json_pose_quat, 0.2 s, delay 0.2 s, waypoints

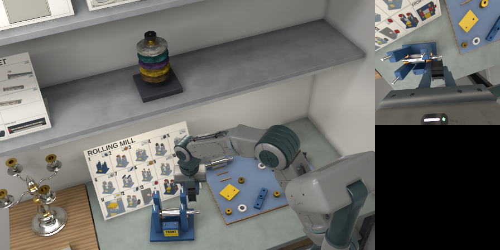R 482 298 202, 0 0 -100, -32 -95 0, 29. Base. Camera -442 553 1417, 71 -20 -68, -33 -94 -6
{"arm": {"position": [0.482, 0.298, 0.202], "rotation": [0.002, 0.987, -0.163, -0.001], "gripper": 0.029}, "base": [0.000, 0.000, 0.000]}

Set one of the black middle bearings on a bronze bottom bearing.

{"arm": {"position": [0.493, 0.333, 0.197], "rotation": [0.000, 0.987, -0.162, 0.000], "gripper": 0.000}, "base": [0.000, 0.000, -0.001]}
